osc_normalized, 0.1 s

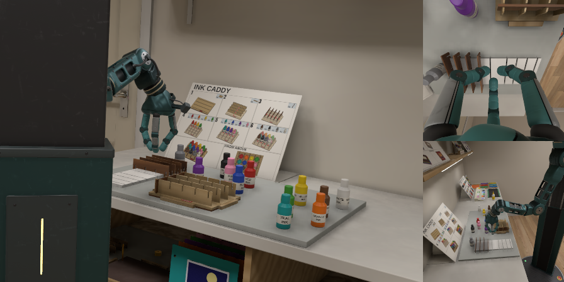R 387 -311 110, -1 0 -100, -19 98 0, 17, tips 0 -17 152, 15 8 152, -15 8 152. Base. Camera -1110 10 405, 94 -30 -17, -29 -95 7

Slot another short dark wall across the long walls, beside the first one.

[0.047, 0.007, -0.001, 0.000, 0.013, 0.108, 0.76, 0.000, 0.000, 0.000, 0.000, 0.000, 0.000, 0.000, 0.000, 0.000, 0.000, 0.000, 0.000]
